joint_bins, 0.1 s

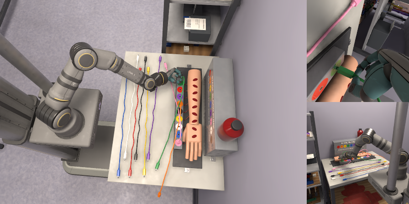R joints -62 54 -38 102 -9 -37 -35, 586 284 893, 87 -15 -47, 17 99 0, 0, tips 14 31 90, 17 46 92, 5 38 53. Torso joints 552. Base. Camera 483 -229 1901, -4 35 -94, 100 8 -1

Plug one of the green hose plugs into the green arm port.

128 128 128 128 128 128 128 0 128 128 128 128 128 128 128 128 128 128 128 128 128
